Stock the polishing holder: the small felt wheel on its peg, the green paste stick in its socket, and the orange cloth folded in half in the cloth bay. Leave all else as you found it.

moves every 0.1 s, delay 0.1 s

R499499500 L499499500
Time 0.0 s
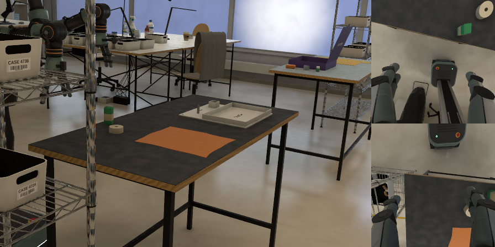C515 R390590672500600500537500593126t500425646i512574647m488574647e315537698 L416574763500600500463500407126t500575645i512426647m488426647e345540790

B503497494
B509488479
B516478462
B521472451
B521472452
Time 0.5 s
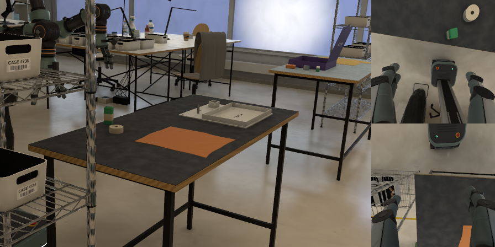C515 R385589658500600499544501590126t500425646i512574647m488574647e313537691 L418574748500600499456499410126t500575645i512426647m488426647e349540781

B518477460
B509488479
hold
hold
hold
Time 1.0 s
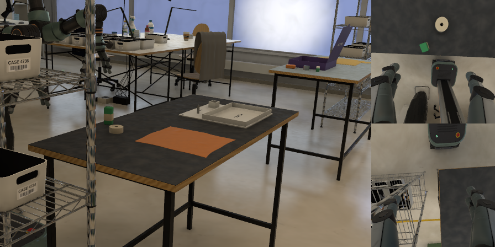C515 R377590637500600501552500585126t500425646i512574647m488574647e308537677 L418573723500600501448501415126t500575645i512426647m488426647e353540763

hold
hold
L500500493
hold
hold
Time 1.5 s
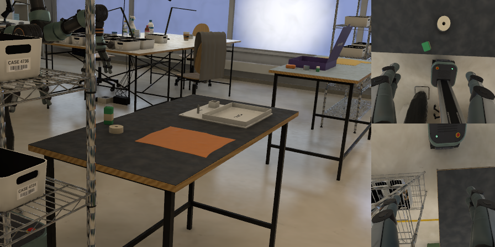C515 R378590637500600500552500585126t500425646i512574647m488574647e308537677 L419574723500600500448500415126t500575645i512426647m488426647e354540763

hold
R504490500 L507498496t500498500i500502500m500502500
R511483493 L516496484t500490500i500510500m500510500
R518475488 L525493474t500488500i500512500m500512500
R522468486 L530491469t500489500i500511500m500511500
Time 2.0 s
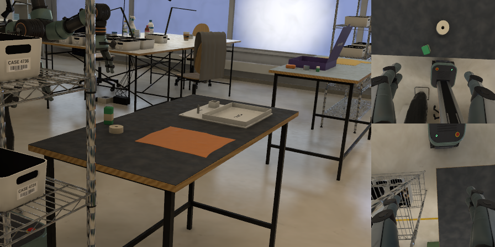C515 R381585637500600500552500585126t500425646i512574647m488574647e311536676 L423573720500600500448500415120t500569646i512432647m488432647e357538761

R521463487 L530488469t500492500i500511500m500511500
R518461489 L527485471t500493500i500511500m500511500
R516460491 L524482474t500494500i500511500m500511500
R515461491 L522481476t500494500i500511500m500511500
R510472493 L516486482t500494500i500504500m500504500
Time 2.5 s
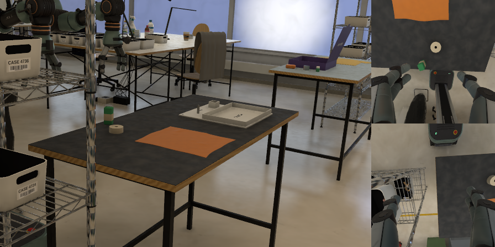C515 R392565630500600500552500585126t500425646i512574647m488574647e323527668 L439566703500600501448500415091t500557646i512448647m488448647e373526748

R507480495 L511490488t500493500i500504500m500504500
R502491499 L503495495t500492500i500504500m500504500
Lt500501500i500503500m500503500
L498498501t500489499i500512499m500512499
Lt500498500i500501500m500501500
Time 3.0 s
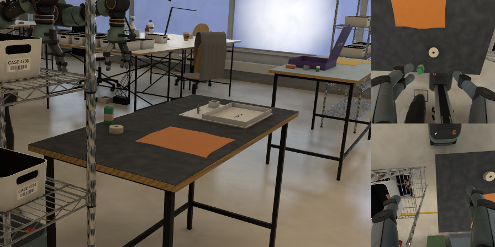C515 R395558628500600500552500585126t500425646i512574647m488574647e327522664 L443562699500600500448500415077t500549646i512455647m488455647e379519744

L499499501t500496500
Li500496500m500496500
R499499500
hold
L498498501
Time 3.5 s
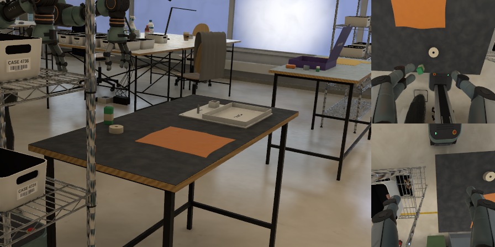C515 R395558628500600500552500585126t500425646i512574647m488574647e327522664 L443562699500600500448500415072t500546646i512456647m488456647e379519745

hold
hold
hold
R499500500 L499501501
R499505500e501504498 L499505501e502504500
R499511501e501511498 L499511501e502511500
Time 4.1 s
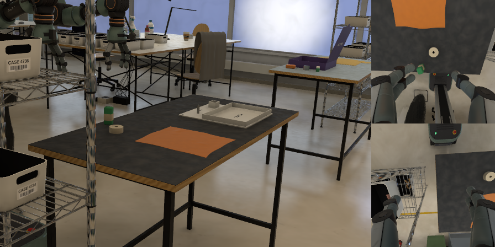C515 R395559628500600500552500585126t500425646i512574647m488574647e327522664 L443562699500600500448500415072t500546646i512456647m488456647e379519745

R499517501e501517499 L499517501e502517500
R499521501e501519499 L499521500e502519500
R499524501e500520499 L499524500e501520500
R499523500e500520499 L499523501e501520500
R498521500e501520498 L499521501e502520500
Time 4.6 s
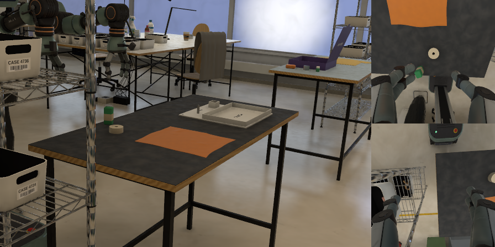C515 R395569628500600500552500585126t500425646i512574647m488574647e327532664 L443573699500600500448500415072t500546646i512456647m488456647e379529745

R498521501e501520499 L499520501e502520500
R499521501e501520499 L499521501e502520500
R499520501e502519499 L499521501e502520500
R499519501e502519499 L499519500e502519500
R499519501e502519499 L499518500e502519500
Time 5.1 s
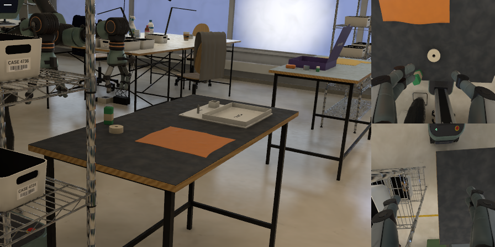C515 R395581628500600500552500585126t500425646i512574647m488574647e327544664 L443585699500600500448500415072t500546646i512456647m488456647e379541745

R499520501e501520498 L498519501e502520500
R499519500e502519498 L499519501e502520500
R499520500e501520498 L499520501e502520500
R499520500e501519499 L499520500e502520500
R499518501e502519499 L499518500e502519500
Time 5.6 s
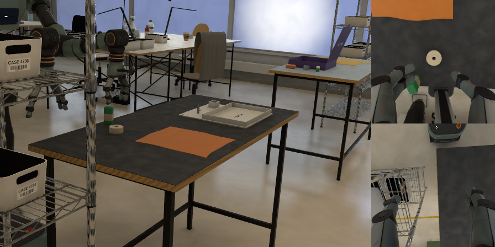C515 R395593628500600500552500585126t500425646i512574647m488574647e327555664 L443596699500600500448500415072t500546646i512456647m488456647e379552745

R499512501e503517499 L499513500e502517499
R499506501e502510498 L499506501e502510499
hold
hold
hold
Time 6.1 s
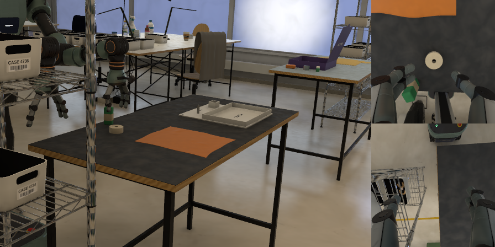C515 R395599628500600500552500585126t500425646i512574647m488574647e327563664 L443603699500600500448500415072t500546646i512456647m488456647e379560744

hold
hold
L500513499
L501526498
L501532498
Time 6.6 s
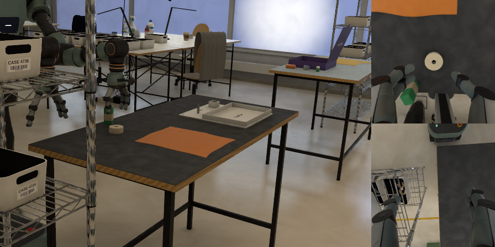C515 R395599628500600500552500585126t500425646i512574647m488574647e327563664 L443607698500600500448500415072t500546646i512456647m488456647e379560745

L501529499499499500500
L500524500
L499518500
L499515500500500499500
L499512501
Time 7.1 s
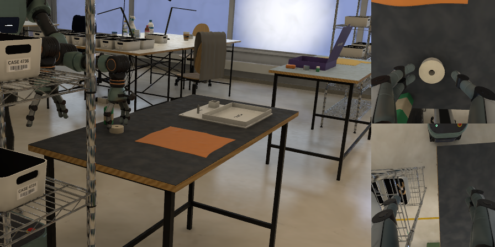C515 R395599628500600500552500585126t500425646i512574647m488574647e327563664 L444620698499600500449499414072t500546646i512456647m488456647e379560745

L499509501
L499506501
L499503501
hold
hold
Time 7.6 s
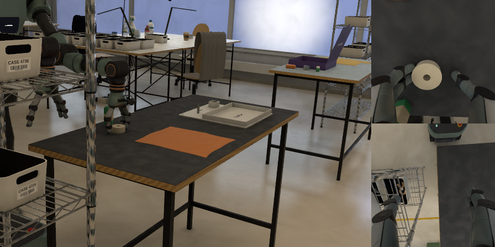C515 R395599628500600500552500585126t500425646i512574647m488574647e327563664 L444625698500600500449500414073t500546646i512456647m488455646e380560746

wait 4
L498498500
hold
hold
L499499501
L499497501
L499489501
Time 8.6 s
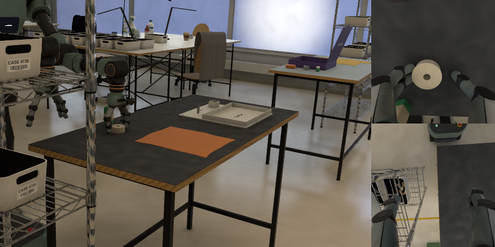C515 R395599628500600500552500585126t500425646i512574647m488574647e327563664 L443624698500600500449500414073t500546646i512456647m488455646e379560746

L499479501
L499472501
L499469501
L499472500
L499477500
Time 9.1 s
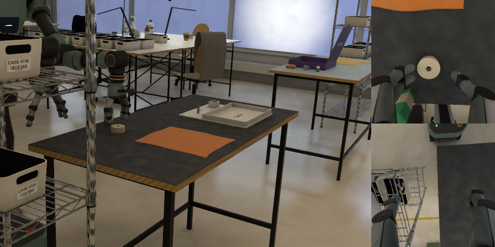C515 R395599628500600500552500585126t500425646i512574647m488574647e327563664 L444614698500600500449500414072t500546646i512456647m488456646e379560745

L499486500
hold
hold
hold
L501507504
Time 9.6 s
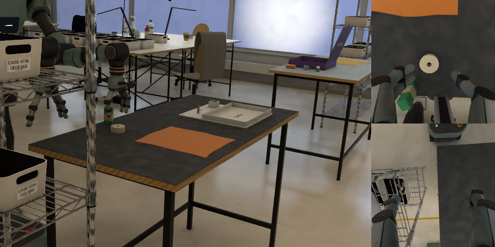C515 R395599628500600500552500585126t500425646i512574647m488574647e327563664 L444608698500600500449500414072t500546646i512456647m488456646e379560744

L502515506
L502520507
L502520507500501500500
L501518504
L499516501500500500500
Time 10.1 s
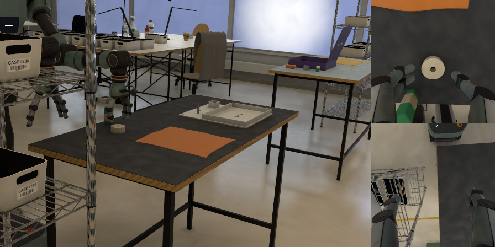C515 R395599628500600500552500585126t500425646i512574647m488574647e327563664 L445616700500600500448500414072t500546646i512456647m488456646e380561747

L499514500
L499512501
L499509501
L499507501
hold
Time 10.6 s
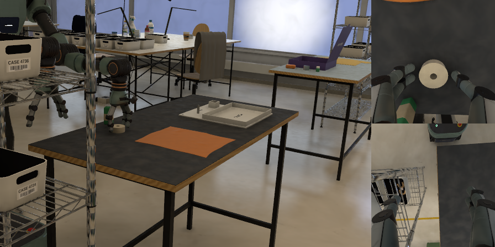C515 R395599628500600500552500585126t500425646i512574647m488574647e327563664 L445623700500600500448500414072t500546646i512456647m488456646e380561747

hold
hold
Lt500496499i500505500m500505500
hold
Lt500496500i500505500m500505500
Lt500495500i500505500m500505500
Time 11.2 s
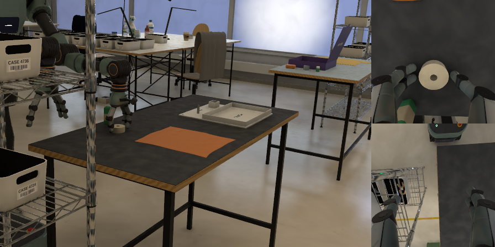C515 R395599628500600500552500585126t500425646i512574647m488574647e327563664 L445624700500600500448500414066t500542645i512460647m488459646e380561747

Lt500495500i500505500m500505500
Lt500495500i500505500m500505500
Lt500495500i500505500m500505500
Lt500495500i500505500m500505500
Lt500495500i500505500m500505500
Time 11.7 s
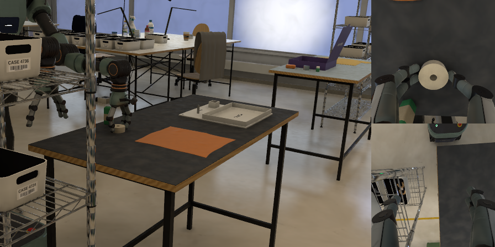C515 R395599628500600500552500585126t500425646i512574647m488574647e327563664 L445624700500600500448500414054t500537645i512465647m488465647e380561747

Lt500495500i500505500m500505500
Lt500501500i500505500m500499500
Lt500496499i500503499m500503499
Lt500489497i500507498m500508498
Lt500482495i500510497m500512497
L499493500t500482496i500511498m500512498
L499481501i500512498m500513498
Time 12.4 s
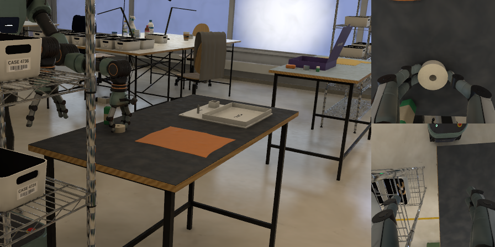C515 R395599628500600500552500585126t500425646i512574647m488574647e327563664 L445624700500600500448500414047t500533645i512470646m488468646e380561747

L500468506
L502459516i500513497m500514497
L506459529
L510467541
L512477548
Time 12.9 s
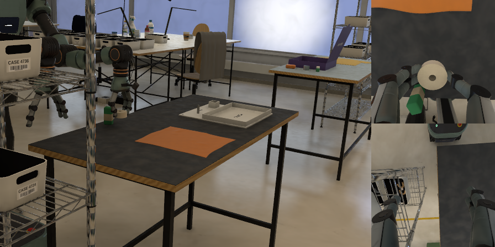C515 R395599628500600500552500585126t500425646i512574647m488574647e327563664 L446610704500600500448500414046t500532645i512470647m488468646e381562750

L513485551
L513490552
L513493553
L513495552
L513497553
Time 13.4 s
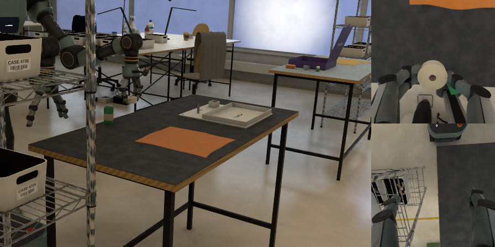C515 R395599628500600500552500585126t500425646i512574647m488574647e327563664 L454601730500600500448500414046t500532645i512470646m488468646e387565770

L512498552
L513499552
L513499553
L512499551
L509499542
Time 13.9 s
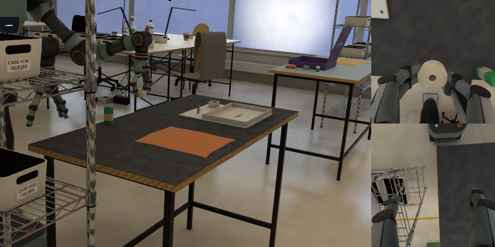C515 R395599628500600500552500585126t500425646i512574647m488574647e327563664 L463600762500600500448500414046t500532645i512470646m488468646e392562793

L507498529
L503498515
L500498505
hold
hold
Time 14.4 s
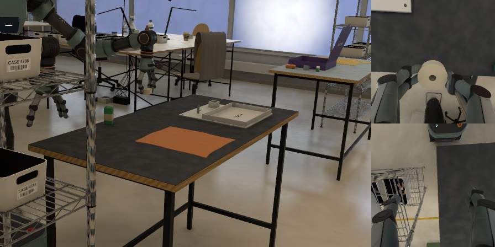C515 R395599628500600500552500585126t500425646i512574647m488574647e327563664 L466600776500600500448500414046t500532645i512470646m488468646e393559803

hold
hold
hold
L498499499
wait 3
B503502500
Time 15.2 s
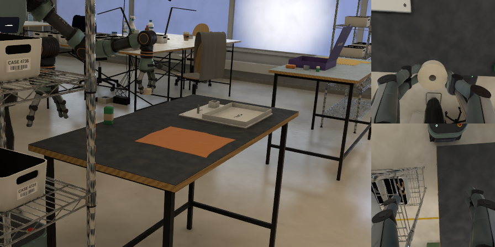C515 R395599628500600500552500585126t500425646i512574647m488574647e327563664 L466600775500600500448500414046t500532645i512470646m488468646e393559803

B510508500
L500499499 B520517500
B530526500
B538533500
B544538500
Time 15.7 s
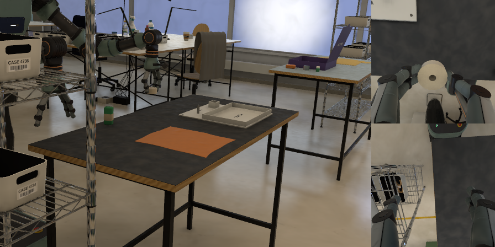C515 R403599629500600500552500585126t500425646i512574647m488574647e337562665 L475599776500600500448500414046t500532645i512470646m488468646e403559803

B546540500
B546540500
B543537500
B539534500
B532528500
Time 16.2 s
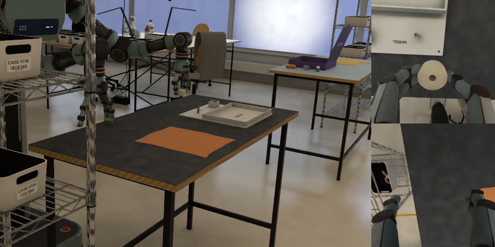C515 R437599635500600500552500585126t500425646i512574647m488574647e369563671 L509601782499600500448500414046t500532645i512470646m488468646e435559809

B523520500
B512511500
hold
hold
hold
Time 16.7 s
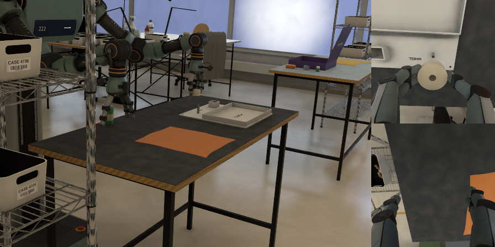C515 R451599638499600500552500585126t500425646i512574647m488574647e382563674 L523601785499600500448500414046t500532645i512470646m488468646e449559812

hold
hold
hold
hold
hold
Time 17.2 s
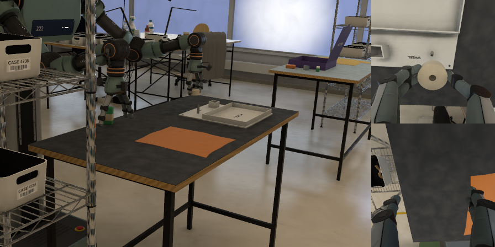C515 R450599637500600500552500585126t500425646i512574647m488574647e383563674 L522601785500600500448500414046t500532645i512470646m488468646e449559811

hold
hold
L503504498
L508509495
L511512494
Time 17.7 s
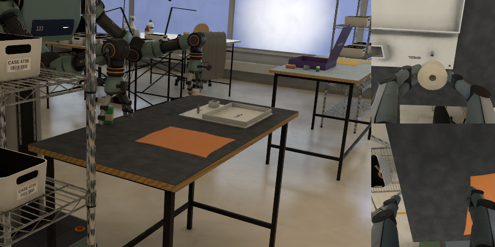C515 R450599637500600500552500585126t500425646i512574647m488574647e383563674 L522601784500600500448500414046t500532645i512470646m488468646e449559811

L510512494
L508512495
L505511497
L502510498
L499509500
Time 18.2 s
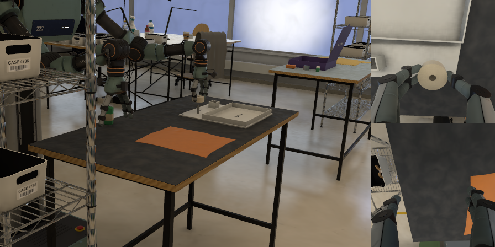C515 R450599637500600500552500585126t500425646i512574647m488574647e383563674 L528608782499600500448500414046t500532645i512470646m488468646e452558804

L498509500
L498510500
L499512499
L498514499
L499514500
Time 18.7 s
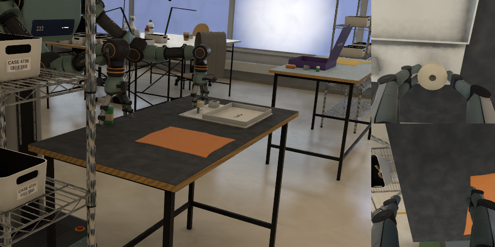C515 R450599637500600500552500585126t500425646i512574647m488574647e383563674 L528614782500600500448500414046t500532645i512470646m488468646e451559803

L498513501
L498510500
L498508499
hold
L499500500
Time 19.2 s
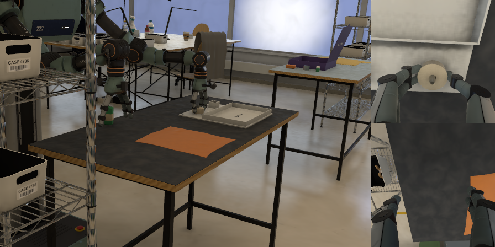C515 R450599637500600500552500585126t500425646i512574647m488574647e383563674 L528622782500600500448500414046t500532645i512470646m488468646e451559801

hold
hold
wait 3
L499498501
hold
L498498500
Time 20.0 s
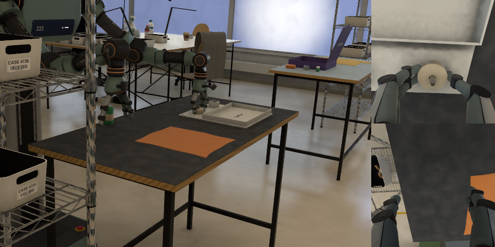C515 R450599637500600500552500585126t500425646i512574647m488574647e383563674 L528622782500600500448500414046t500532645i512470646m488468646e451559801

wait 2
Lt500492499i500506499m500507499
Lt500499500i500501500m500501500
Lt500501500i500498500m500498500
Lt500502500i500497500m500497500
Lt500503500i500496500m500496500
Lt500507500i500491500m500493500
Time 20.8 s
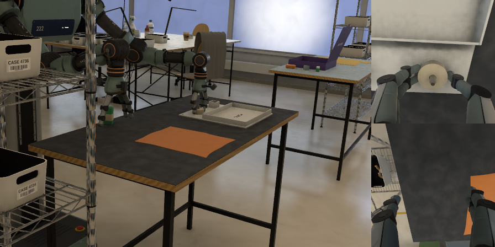C515 R450599637500600500552500585126t500425646i512574647m488574647e383563674 L528622782500600500448500414050t500534646i512468647m488466647e451559801

Li500493500m500495500
Lm500496500
hold
hold
L499492500
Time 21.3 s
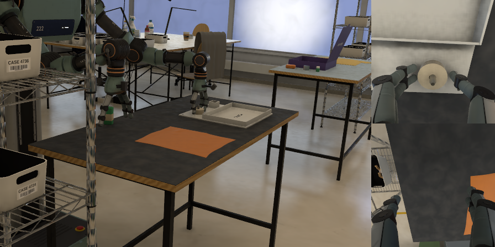C515 R450599637500600500552500585126t500425646i512574647m488574647e383563674 L528622782500600500448500414063t500541646i512461647m488460647e451559801

L499480500
L495467500
L488458500
L477458501500499500500
L463466501500497500500
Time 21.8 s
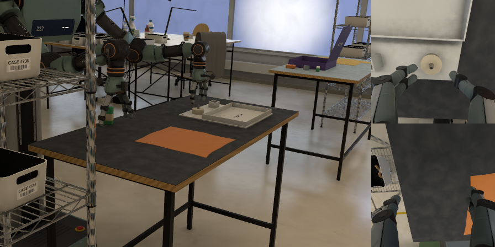C515 R450599637500600500552500585126t500425646i512574647m488574647e383563674 L525608782500600500448500414064t500541646i512460647m488460647e450559805

L451476500500494501500
L447484500500491501500
L446489501500490501500
L446492501500490501500
L445494501500490501500
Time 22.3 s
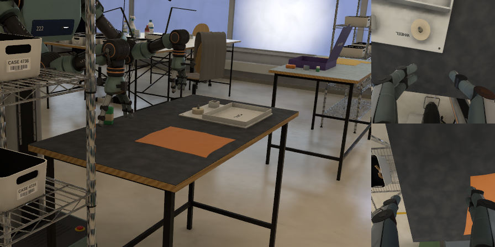C515 R450599637500600500552500585126t500425646i512574647m488574647e383563674 L503598782501600500459501409064t500541645i512460647m488460647e438564823

L445495500499490501500
L446497500499490501500
L446498501500490501500
L455498500500491501500
L469498500499494501500
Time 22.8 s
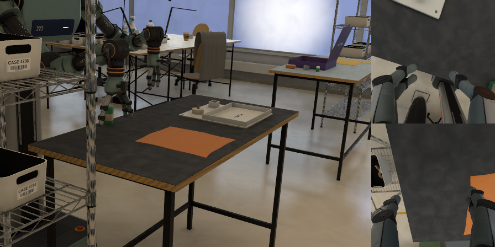C515 R450599637500600500552500585126t500425646i512574647m488574647e383563673 L471596783501600501477501403064t500541645i512460647m488460647e427556845

L482499500499496500500
L492500500
hold
L499499500500500501500
hold
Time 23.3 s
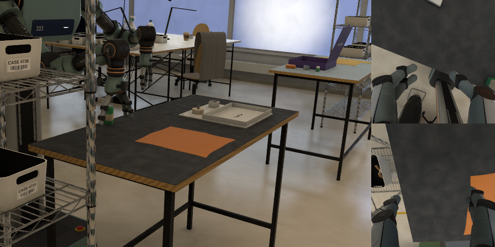C515 R450599637500600500552500585126t500425646i512574647m488574647e383562673 L465596783501600500482500402064t500541646i512460647m488460647e425551851

hold
B500496500
B500484500
B501468501
B501454501
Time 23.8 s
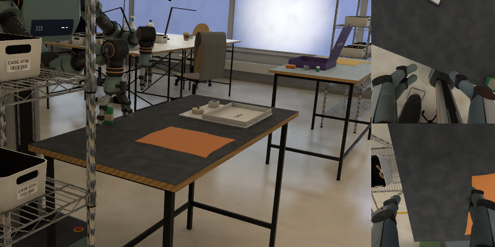C515 R449599635499600499552501585126t500425646i512574647m488574647e381563671 L464597781499600500482499402064t500541646i512460647m488460647e424551849

B501447501
B501449501
B501456501
B501471500
hold
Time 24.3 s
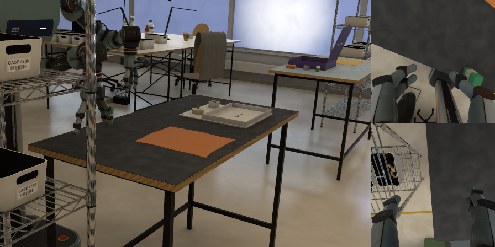C515 R435599611500600501552499586126t500425646i512574647m488574647e369563649 L449595756500600501482501402064t500541645i512460647m488460647e411551827

B500500500
B500501500
hold
B500497500
B500495500
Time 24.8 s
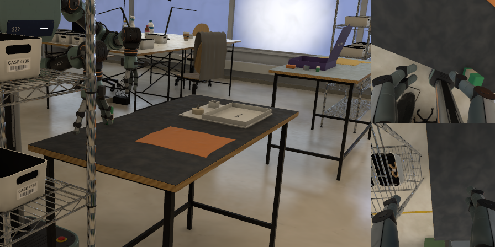C515 R435599612500600500552500586126t500425646i512574647m488574647e367562647 L450596757499600500482500402064t500541645i512460647m488460647e409551824

B500493500
B500493500
B500493500
B500493501
B501492501
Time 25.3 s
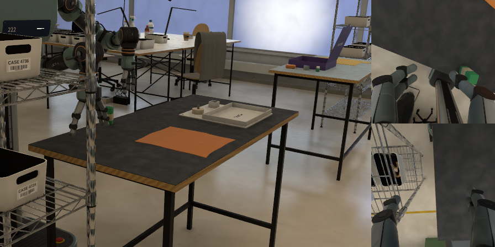C515 R433599608500600500552500586126t500425646i512574647m488574647e366563644 L447596754500600500482500402064t500541645i512460647m488460647e408551821

B501491500
B500491500
B500491500
B500490500
B500490500
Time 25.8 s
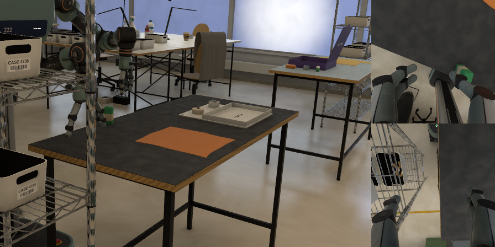C515 R431599604500600500552500586126t500425646i512574647m488574647e364563640 L445596749500600500482500402064t500541646i512460647m488460647e405551817

B500489500
B500489500
B500489500
B501490500
B501490500
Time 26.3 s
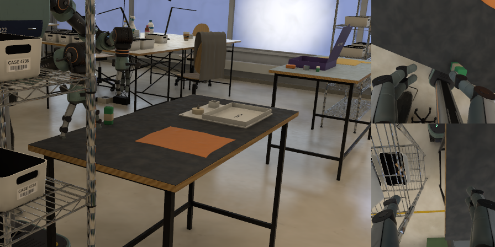C515 R428599599500600500552500586126t500425646i512574647m488574647e361563635 L442596744500600500482500402064t500541645i512460647m488460647e402551812

B500489501
B500489501
B500490500
B500491500
B500491500
